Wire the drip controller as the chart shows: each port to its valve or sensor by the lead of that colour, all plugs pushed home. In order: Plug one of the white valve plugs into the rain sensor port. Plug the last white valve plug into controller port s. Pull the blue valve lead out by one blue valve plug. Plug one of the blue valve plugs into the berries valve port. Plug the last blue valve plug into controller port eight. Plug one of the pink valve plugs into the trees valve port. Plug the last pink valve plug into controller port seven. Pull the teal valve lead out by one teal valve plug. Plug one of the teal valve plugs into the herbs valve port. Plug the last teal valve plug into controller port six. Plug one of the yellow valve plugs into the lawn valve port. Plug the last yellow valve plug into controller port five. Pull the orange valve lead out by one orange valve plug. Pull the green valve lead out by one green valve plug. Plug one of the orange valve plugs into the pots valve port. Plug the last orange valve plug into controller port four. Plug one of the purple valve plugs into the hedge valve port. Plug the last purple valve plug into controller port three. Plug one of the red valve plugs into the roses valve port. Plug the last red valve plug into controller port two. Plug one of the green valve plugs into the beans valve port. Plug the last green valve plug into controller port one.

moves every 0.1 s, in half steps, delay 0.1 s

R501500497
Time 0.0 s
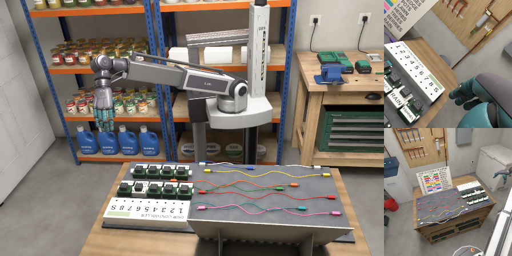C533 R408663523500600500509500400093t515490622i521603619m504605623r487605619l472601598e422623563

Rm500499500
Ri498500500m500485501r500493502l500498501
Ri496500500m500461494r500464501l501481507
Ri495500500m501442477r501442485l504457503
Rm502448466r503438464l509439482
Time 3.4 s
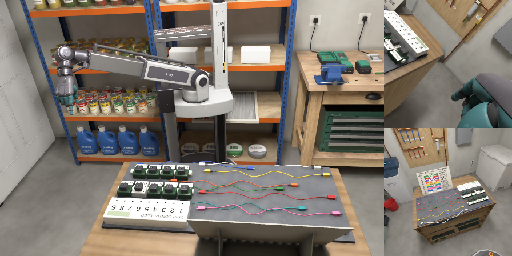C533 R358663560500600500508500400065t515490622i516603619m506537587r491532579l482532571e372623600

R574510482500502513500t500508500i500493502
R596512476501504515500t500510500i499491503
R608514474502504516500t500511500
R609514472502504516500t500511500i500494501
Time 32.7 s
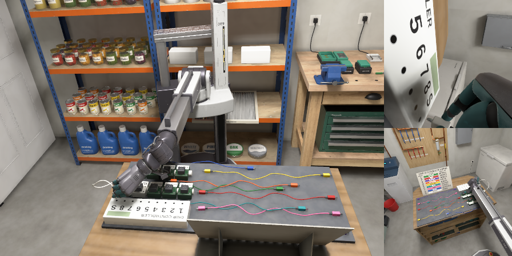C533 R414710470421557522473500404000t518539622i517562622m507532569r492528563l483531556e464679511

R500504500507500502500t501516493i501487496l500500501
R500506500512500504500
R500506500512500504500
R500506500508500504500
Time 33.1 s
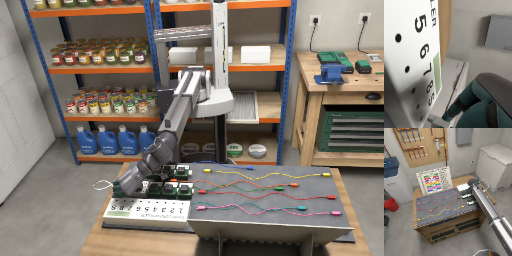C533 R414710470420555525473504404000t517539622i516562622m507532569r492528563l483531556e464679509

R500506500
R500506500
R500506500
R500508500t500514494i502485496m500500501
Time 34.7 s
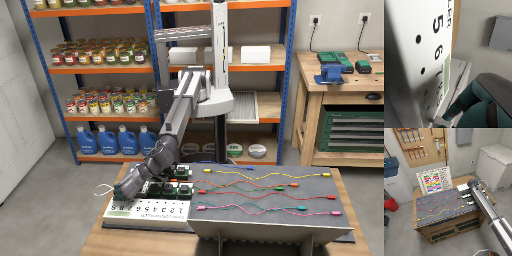C533 R414713470419553526473506404000t516541621i516563622m507532570r492528563l483531556e464682509

R498508501
R499510503
R499512503
R499514503
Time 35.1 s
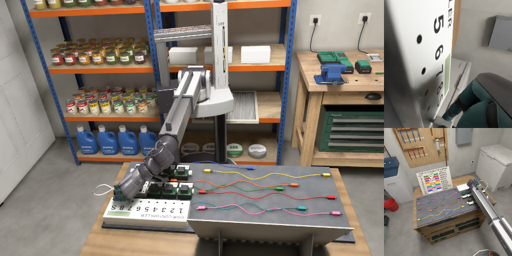C533 R414713470419553526473506404000t515541621i516563622m507532570r492528563l483531556e464682509

R496516501
R496516501
R497516503
R497518503
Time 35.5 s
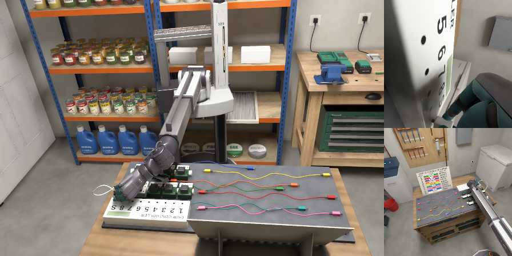C533 R414714470419553526473506404000t515542620i516563622m507532570r492528563l483531556e464683509

hold
R494520502t507527484
hold
Rt507529483i507464485
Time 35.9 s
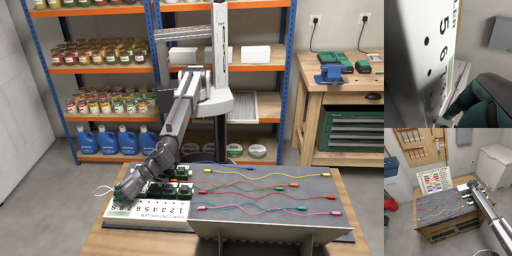C533 R415715470419552526473505404000t513543620i515564622m507532570r492528563l483531556e464684509

R496508501
R496504501
R496504501
hold
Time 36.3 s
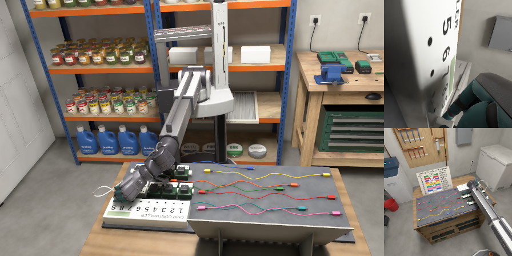C533 R415715470419553526473506404000t514543620i515564622m507532570r492528563l483531556e464684509

hold
R498502501t504521489i505474491
R498500501t501506497i501492498r500500499
Rt500499500i500501500r500500501l500500501
Rr499500500l499500500
R499500498r500500499l500500499
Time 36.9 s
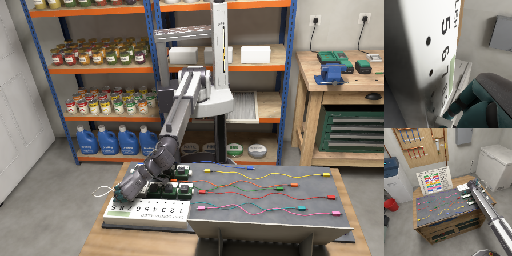C533 R414715470419553526473506404000t514541620i515565622m507532570r493528564l483531556e464684509

R499502496t500499500i500501500r500500499l501500500
R498502494t500497499i500503500l501500500
R498500494t500491500i499505500m500500503r500500503l500501504
R498500494t501489501i500503501m500502511r499501509l500500505
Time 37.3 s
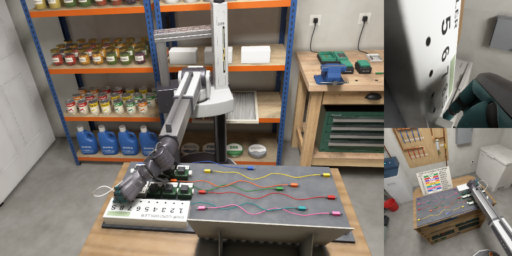C533 R414715470419553527473507404000t514538621i515567623m507532570r492528563l483531556e464684508

Rt501490501i500501500m500502508r499501507l500500510
Rt501496501i500498500m500501505r499501505l500501510
Ri500497500m500501506r500502505l500501508
Rr500502505l500501506
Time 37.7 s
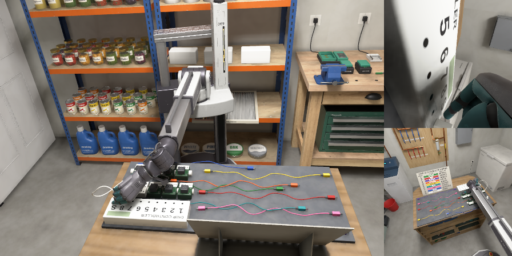C533 R414715469419553527473507404009t515528621i515569623m507534579r492529572l482531564e464684508

Ri500498500m500501505r500501503
Rm499502504r500501502
R503500501
Rl500501501
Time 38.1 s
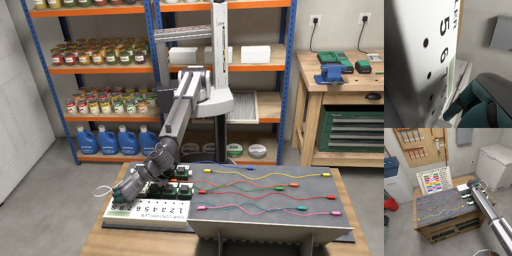C533 R414715469419553527473507404008t515528622i515567623m506535585r492531578l482532570e464684508

hold
hold
R498496501492500496500
R497492503485500495500
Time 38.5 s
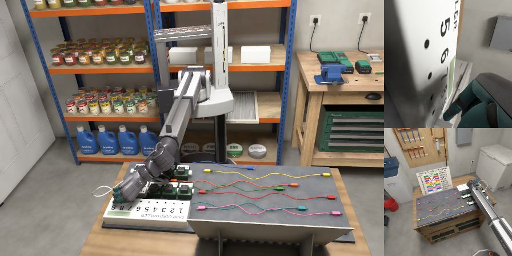C533 R414715470419553527473506404008t515528622i515566623m506536586r492532578l482532570e464684508

R497494503490500495500
hold
hold
hold
Rt500502500i501496499
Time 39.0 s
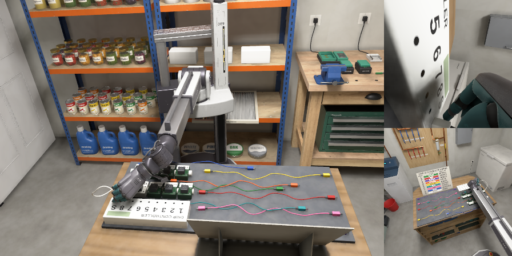C533 R414715470421557523473501404008t515528622i515566623m506536586r492532578l482532570e463683510

Rt500504500i501495499
Ri500497500
Rt500504501i499503501
Rt500503501i499507501
Rt500504500
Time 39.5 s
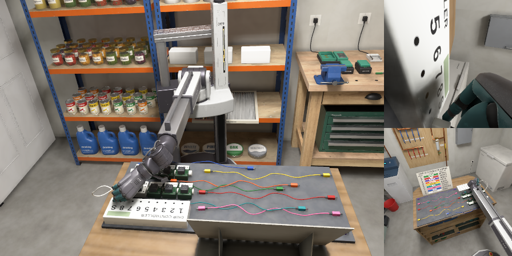C533 R414715470421557523473501404003t515533622i515565623m506536586r492532578l482532570e463683510

Rt500505499
Rt500505500
Rt500504500
Rt500500499i500496500
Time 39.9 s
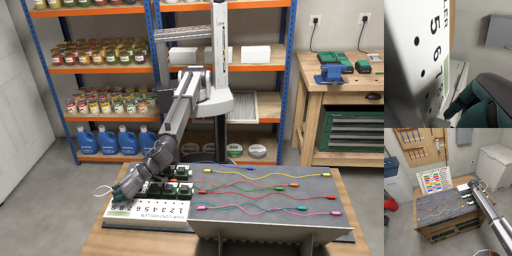C533 R414715470421557523473501404001t515537622i515570623m506536587r492532578l482532570e463683510

Rt501508496i502487498m500500498r500499498l501500499
Rt503520490i504475493m501498496r500499496l501499496
Rt504530483i506466487m501498496
Rt505531482i506467486m501498496r500499496l502499496
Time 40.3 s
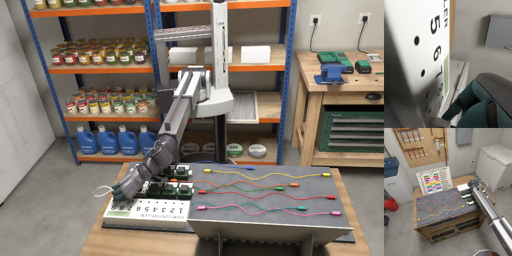C533 R414715470421557523473501404000t516539621i516562622m506536585r492531577l482532569e463683510

Rm500498496r500499496l502500496
Rm500498496r500499496l502500496
Rm500499496r500499496l501499496
Rm500499496r500499496l500499496
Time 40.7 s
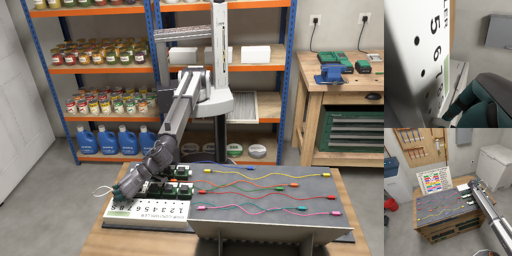C533 R414715470421557523473501404000t516540621i516561622m507534581r492530572l484531563e463683510

hold
Rt504530482m500499496r500499496l500500497
R501500502m500499496r500499496
R501502502
Rm500499496r500500496l500501499
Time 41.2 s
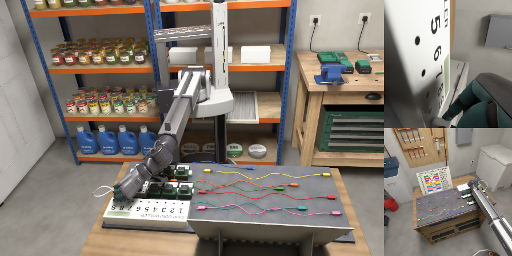C533 R414715470421557523473501404000t516540620i516562622m507533576r492528567l483530558e463683511

R500502500
Rm500500496
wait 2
R501504502
R499504503
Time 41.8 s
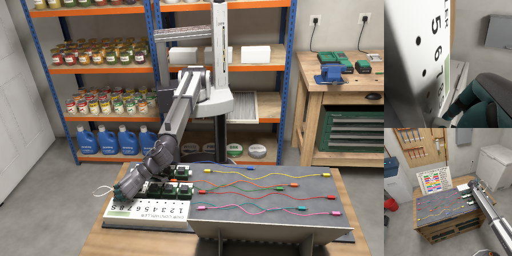C533 R414715470421557523473501404000t515541620i516562622m507533571r492528564l483531557e463683511

R499506503
R499508503500502500500t505528483m500500499
R499510503
R497512503
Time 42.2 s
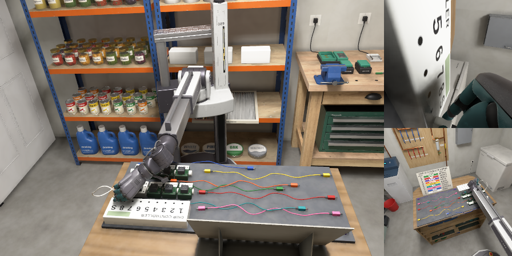C533 R414715470421557523472500404000t515541620i516563622m507533570r492528564l483531557e464683511

R497514503
R497516503
Rt506527485i507465485
hold
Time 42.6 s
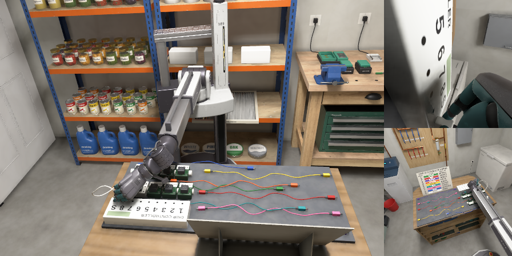C533 R414716471421557523472500404000t514542619i516563622m507533570r492528564l483531557e464684511

R498510501
R498506501
R498504501
hold
hold
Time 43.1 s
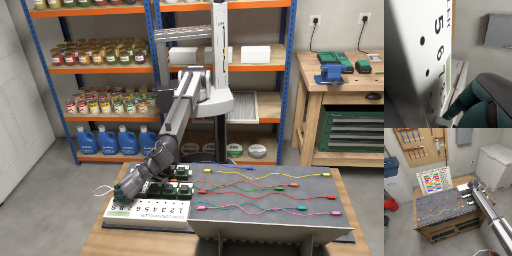C533 R414715471421557523472500404000t514542620i516563622m507533570r492528564l483531557e464684511

R498508501
R496510501
R497512503
R497514503
R497516503t508526485
R497518503
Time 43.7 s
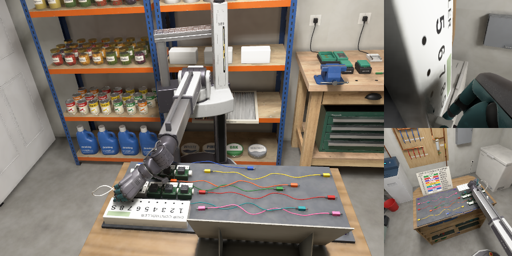C533 R414716471421557523472500404000t514542620i516563622m507533570r492528564l483531557e464684511

Rt506527483i506466485
hold
R496514501
R496508499
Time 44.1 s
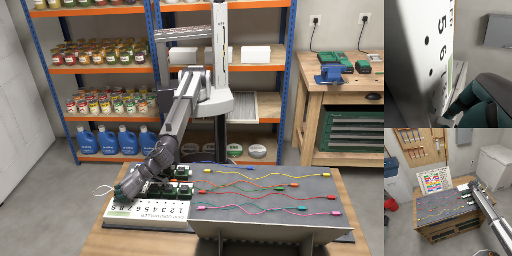C533 R414716471421556523472500404000t512543619i515564622m507533570r492528564l483531557e464685511

hold
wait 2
R498504501t503514494i502481495
R500502500t500499500i500499500r500500501
R500502500i501500500r500500501
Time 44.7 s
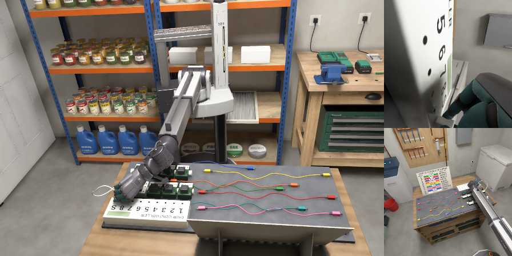C533 R414716471421557523472500404000t513543619i516564622m507533570r492528564l483531557e464684511

Ri501501500r500500499
R499500498t500500499r500500499
R499500496t500499500i500501500
R498500494t501498500
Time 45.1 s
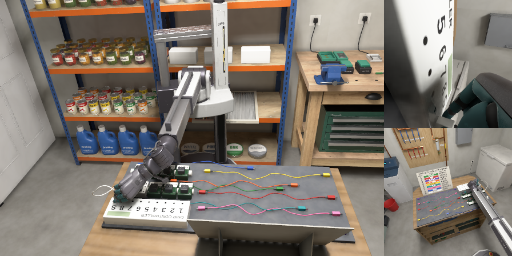C533 R414716471421557523472501404000t513540619i516566623m507533570r492528565l483531557e464684511

R498500494
hold
Ri500499500
Rt500502499i500498500
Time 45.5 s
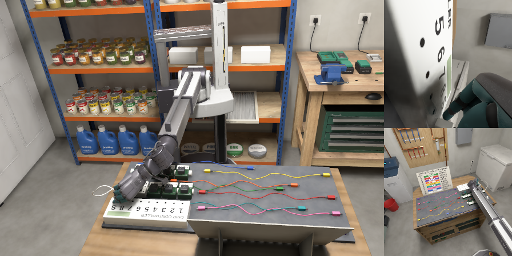C533 R414716470421557523472501404000t513537620i516567623m507533570r492528565l483531557e463684510

Ri500497500
Rt500503499i500497500
Ri500497500
hold
hold
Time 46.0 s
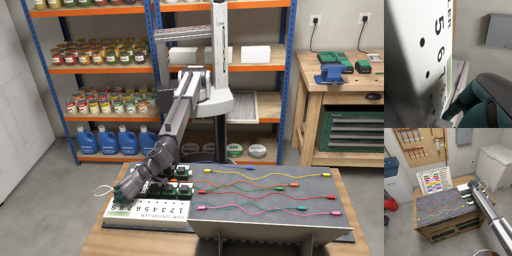C533 R414716470421557523472501404000t513538619i516563622m507533570r492528565l483531557e463684510

Rt501504499
Rt501504498i500499500
hold
Ri500498500
Rt501506498i500497499
Rt501504498i500499500
hold
Rt501505498
hold
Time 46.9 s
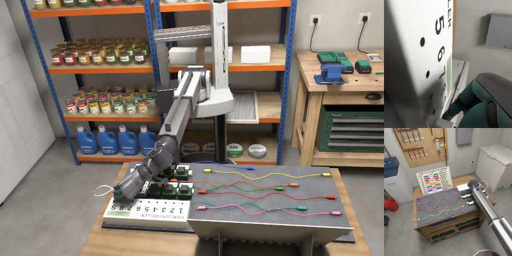C533 R414716470421557523472501404000t513538619i516563622m507533570r492528565l483531557e463684510

Rt501505498
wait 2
Rt501509497i500496499
Rt501506497i500499499
Rt501500499i499502499m500500503r500500503l500500502
Rt502494501i499504500m500502511r500499505l500500508
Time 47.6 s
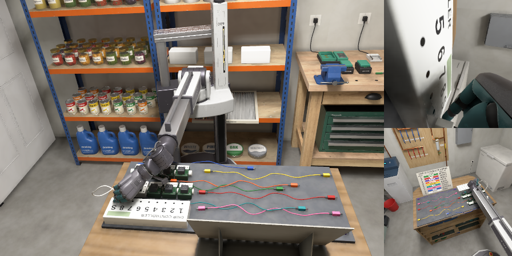C533 R414716470421557523472501404000t513539618i516563622m507533570r492528565l483531557e463684510

Rt503491502i499505500m500501508r499502508l500499508
Rt502490503i499504501m500500508r499501506l500500506
Ri500502501m499502507r499501504
Rm499503507r500501503l500501502
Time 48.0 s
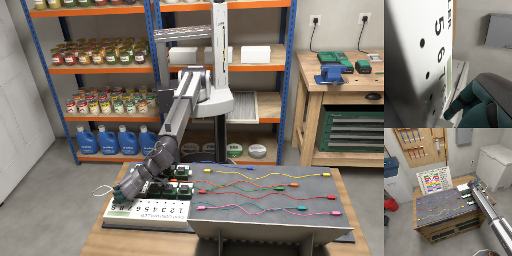C533 R414716470421557523472501404007t516529621i515569622m507533580r492529573l483531564e463684510

Rt499498501r500501503l500501502
Rt500500501i500499500m500501503r500502504l500501506
R504488499t500501500i500497500
R509472497t501511497i502487498m500499499r500500499l500500502
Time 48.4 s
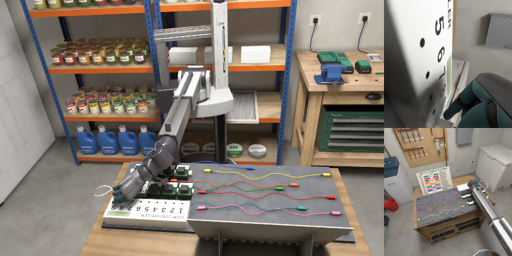C533 R414716470421557523472501404011t515527622i515568623m506536586r492531577l482532568e463684510

R522446496t500502500i500498500m500500501r499500500l500501501
R537424497m500501500l500501501
R556420508498500494500m500501501
R573430519497498486500
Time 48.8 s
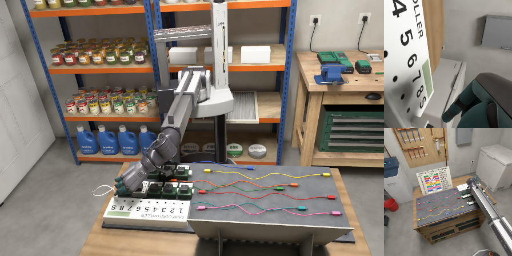C533 R420703469421557523472501404005t515530622i516565623m506536587r491531578l482532570e467675510

R585446529496498478500r500500499
R589460536494498472500
R591472540493498469500
R590480542495498468500
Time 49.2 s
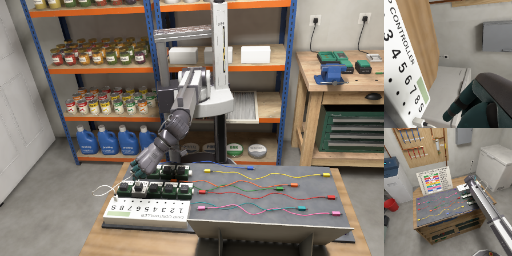C533 R438693476431570519474501403007t515529622i515566623m506537587r491531579l482532570e478660517

R592488543495498468500
R592492543494498466500
R593496545494498466500
R591496546494500466500
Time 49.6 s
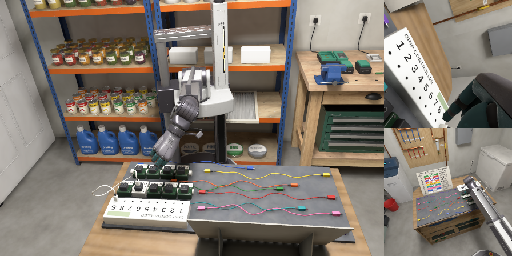C533 R456691484447583515476503403007t515529622i515566623m506537587r491531579l482532570e487652529

R589500547494500466500
R588500545494498466500
R588500545494498466500
R591500546494498466500
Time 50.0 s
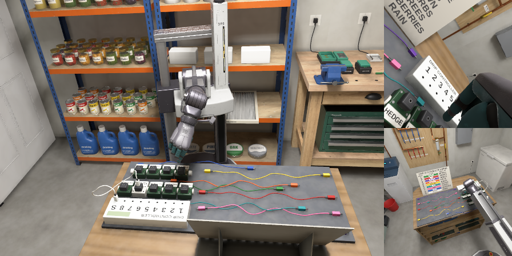C533 R478691495470595510479503402007t515529622i515566623m506537587r491531579l482532570e494648541

R591500546494498466500
R591504546494498466500
R590508544494498466500
R590512542494498466500
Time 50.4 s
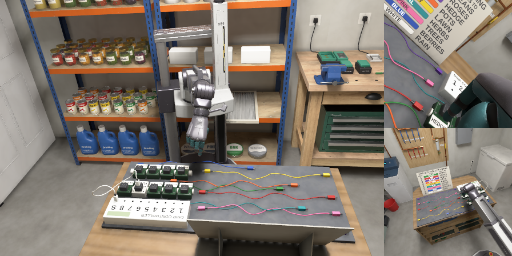C533 R498691505493600505481503402007t515529622i515566623m506537587r491531579l482532570e501647553

R591520540494498466500
R589528536492498467500
R586538533492498467500
R583548530494498466500
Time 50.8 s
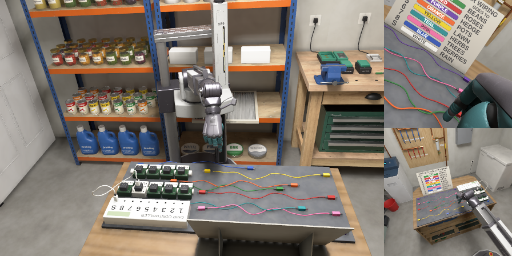C533 R518696513515599500483502401007t515529622i515566623m506537587r491531579l482532570e507652564

R578560523494496466500
R569574514494496466500
R554582504494498466500
R542584498494498466500
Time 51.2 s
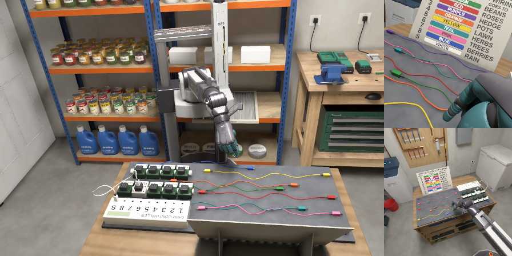C533 R535709518538592497486502401007t515529622i515566623m506537587r491531579l482532570e511665571

R526570497494498470500
R516550496493500475500
R508528497496500484500
hold
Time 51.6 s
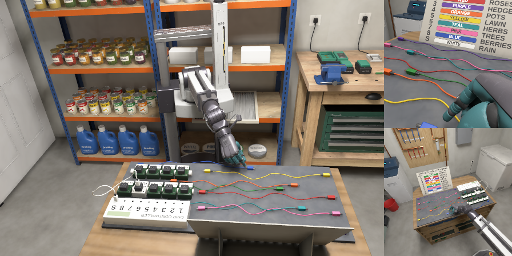C533 R541721518555583493488500401007t515529622i515566623m506537587r491531579l482532570e510681573

hold
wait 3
R497500497
hold
hold
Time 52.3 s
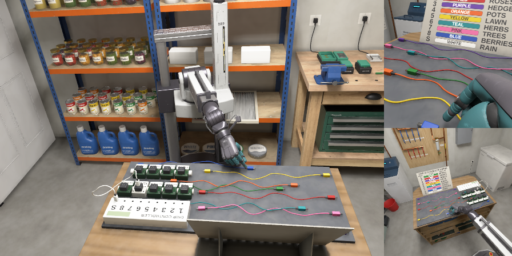C533 R541722517556582493488500401007t515529622i515566623m506537587r491531579l482532570e509683573

R503504497
R509506497499500498500
R515510495
R517512494
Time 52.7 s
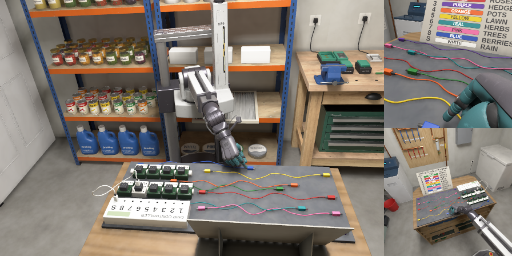C533 R542722517557582493488500401007t515529622i515566623m506537587r491531579l482532570e510684573

R515516495500502500500
R509518497
R505514496
R501510497
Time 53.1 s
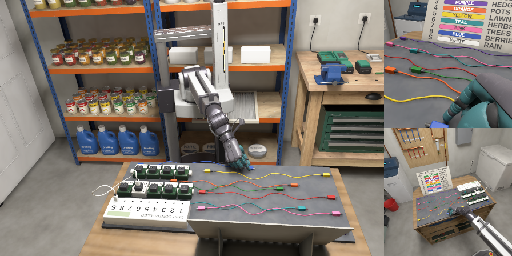C533 R545725516557582493487500401007t515529622i515566623m506537587r491531579l482532570e513686572

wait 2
Rt499500500
hold
Rt499501500i500498500
Rt499504500i501495499
hold
